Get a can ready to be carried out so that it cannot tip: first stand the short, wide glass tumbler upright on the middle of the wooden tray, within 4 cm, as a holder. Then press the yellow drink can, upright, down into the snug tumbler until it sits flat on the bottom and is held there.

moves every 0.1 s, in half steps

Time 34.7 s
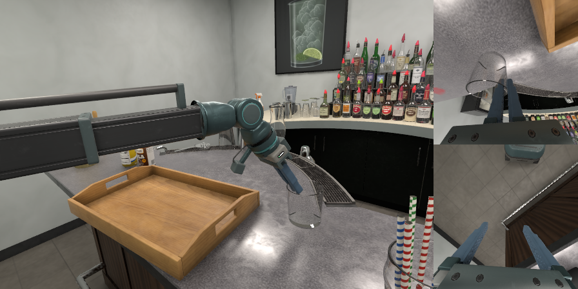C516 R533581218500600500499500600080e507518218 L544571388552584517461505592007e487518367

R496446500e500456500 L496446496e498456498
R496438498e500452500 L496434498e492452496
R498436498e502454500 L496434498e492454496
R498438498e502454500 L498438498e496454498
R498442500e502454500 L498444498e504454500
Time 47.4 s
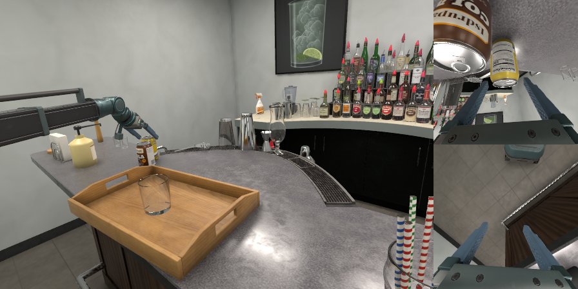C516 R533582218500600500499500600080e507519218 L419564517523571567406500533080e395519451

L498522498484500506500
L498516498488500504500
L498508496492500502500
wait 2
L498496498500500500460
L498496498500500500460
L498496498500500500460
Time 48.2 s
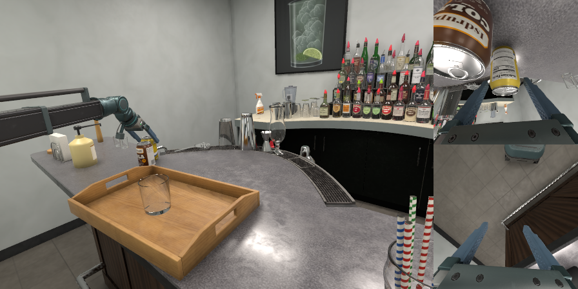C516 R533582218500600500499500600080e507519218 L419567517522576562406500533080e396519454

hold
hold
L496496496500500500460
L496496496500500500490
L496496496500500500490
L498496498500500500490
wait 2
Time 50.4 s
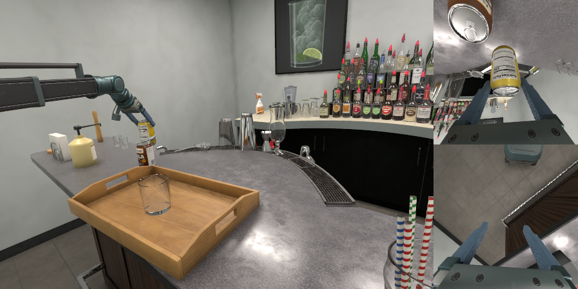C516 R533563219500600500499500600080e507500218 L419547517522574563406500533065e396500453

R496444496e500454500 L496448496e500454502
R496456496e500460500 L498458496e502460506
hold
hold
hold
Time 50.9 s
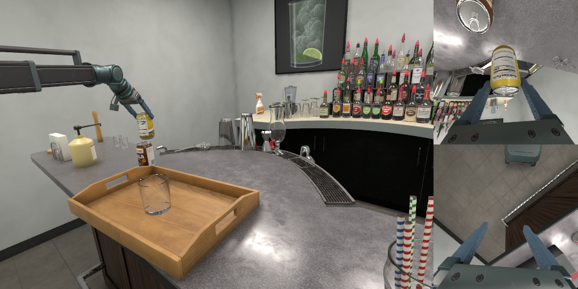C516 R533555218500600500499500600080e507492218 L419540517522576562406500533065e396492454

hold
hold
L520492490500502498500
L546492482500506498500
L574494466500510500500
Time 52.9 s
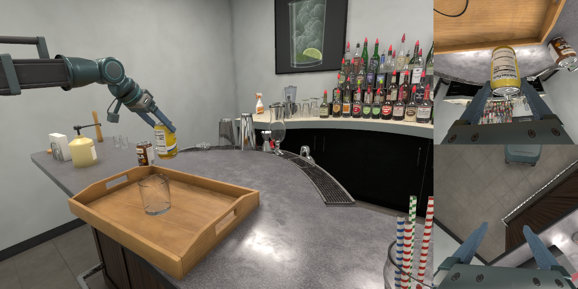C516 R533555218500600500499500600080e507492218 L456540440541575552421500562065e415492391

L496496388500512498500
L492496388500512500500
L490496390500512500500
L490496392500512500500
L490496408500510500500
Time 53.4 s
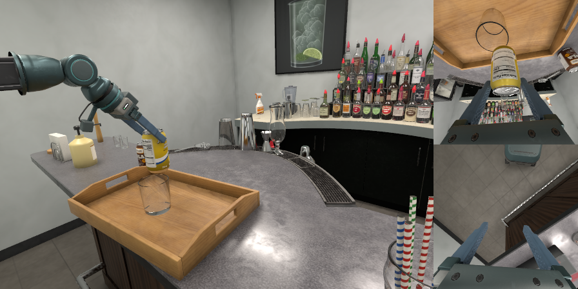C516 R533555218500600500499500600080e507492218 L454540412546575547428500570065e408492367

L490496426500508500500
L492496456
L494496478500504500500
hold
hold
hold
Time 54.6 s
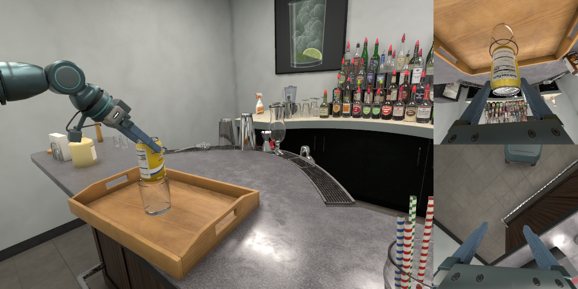C516 R533561218500600500499500600080e507500218 L453546404547575546431500572065e405500359

R498558498e500548500 L496558498e506548506
R498556498e500546500 L498552498e504546504
R498556498e500546500 L498550498e502546502
R498554498e500546500 L496546498e500546500
R496544498e500546500 L496538498e496546496
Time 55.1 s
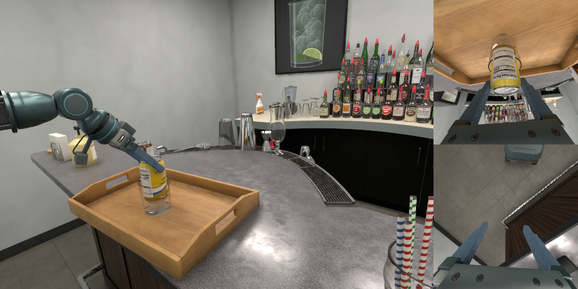C516 R533573218500600500499500600080e507510218 L453558405546576545431500572065e405510359

R496528498e500530500 L498522498e496530496
hold
L498494498
hold
hold
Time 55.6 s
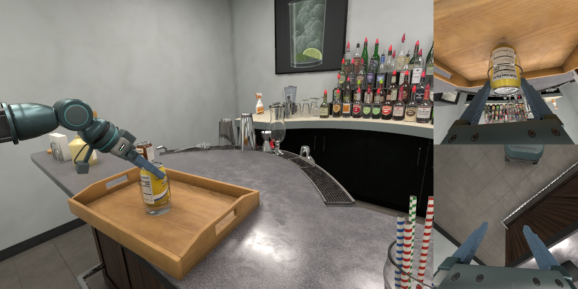C516 R533577218500600500499500600080e507514218 L453561404547575546431500572065e405514359

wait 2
R498498498
R498500498 L498500498
R498502500 L498502498
R498504500 L498504498
R498506500 L498504498
R498506498 L498506498
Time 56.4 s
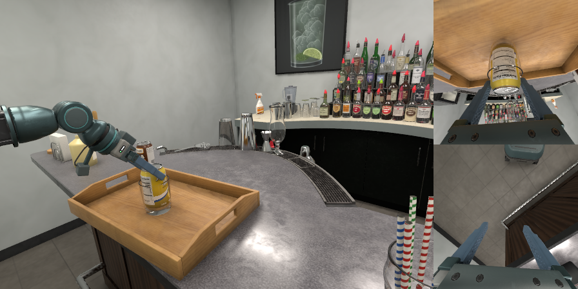C516 R533578218500600500499500600080e507515218 L453562404548575546431500572065e405515359

R500496500e500500500 L498496500500500500500e500500500
hold
hold
R496498498
L498496498
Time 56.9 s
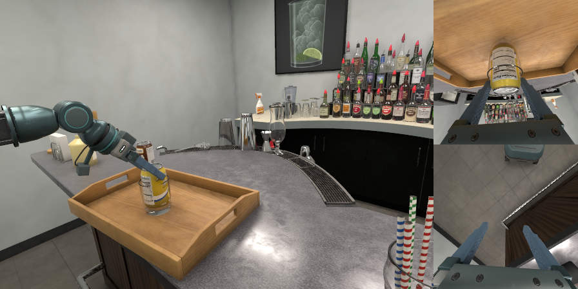C516 R533578218500600500499500600080e507515218 L453562405548575546431500572065e404515359

L498498498500500500515
hold
hold
hold
hold
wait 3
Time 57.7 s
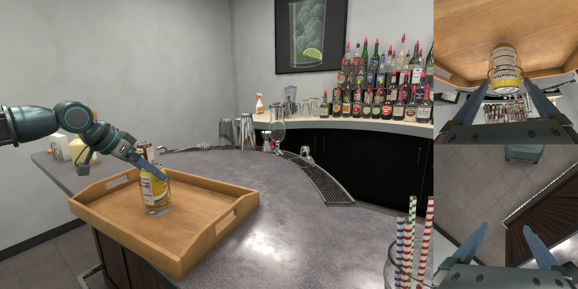C516 R533578218500600500499500600080e507515218 L453562404548575546431500572080e405515359

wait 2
R498494500 L496494500
R498484500e500488500 L496484500e500488500
R496468500e500472500 L498468498e500472500
R496452498e500460500 L498452498e498460498
R498440498e500454500 L498440498e496454496
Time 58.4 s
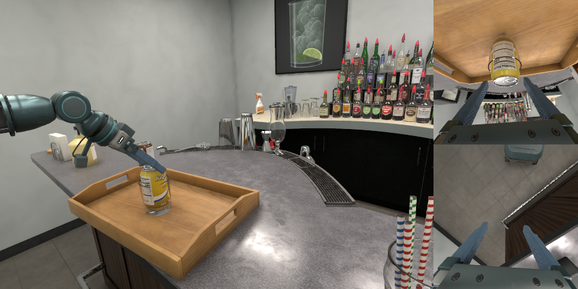C516 R533571218500600500499500600080e507510218 L453555404548575546431500572080e404510358

R498434498e502452500 L498436500e494452494
R498438500e500454500 L498440500e498454498
R498438500e500454500 L498444498e500454500
R498438500e500454500 L496446498e498454500
R498444498e500454500 L496450498e500454502
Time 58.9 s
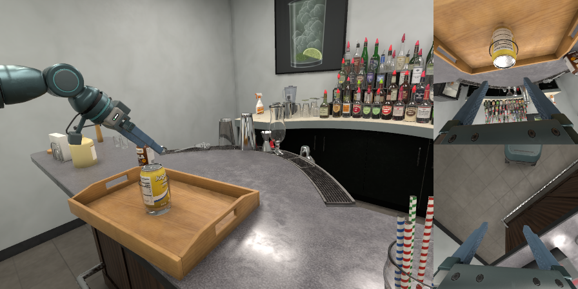C516 R533559218500600500499500600080e507497218 L453542404549574547431500572080e404497358

R496456498e500460500 L496462500e504460506
hold
hold
L498500498
hold
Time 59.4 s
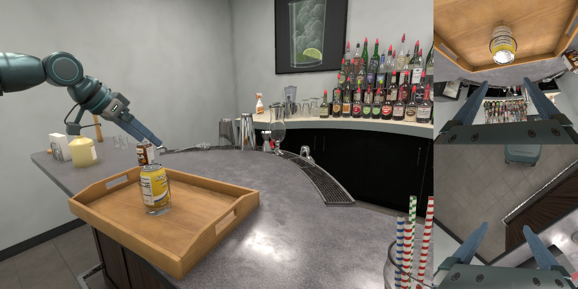C516 R533555218500600500499500600080e507492218 L453539405548575546431500572080e405492359

hold
hold
hold
hold
hold
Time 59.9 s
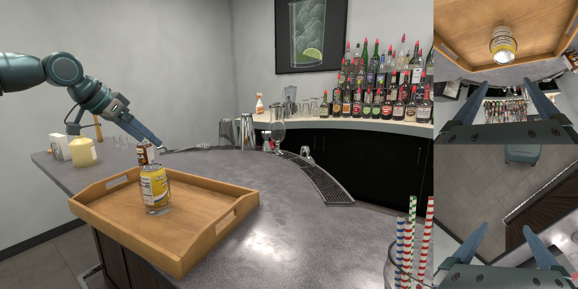C516 R533555218500600500499500600080e507492218 L453539404548575546431500572080e405492359

hold
hold
hold
hold
hold
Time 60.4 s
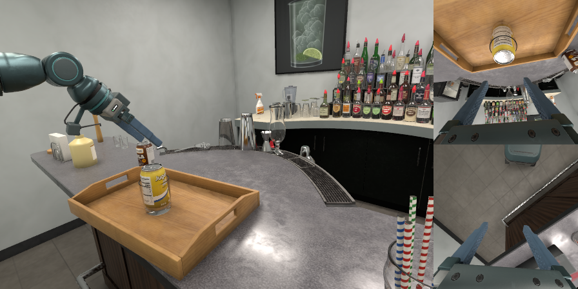C516 R533555218500600500499500600080e507492218 L453539404548575546431500572080e405492359

done
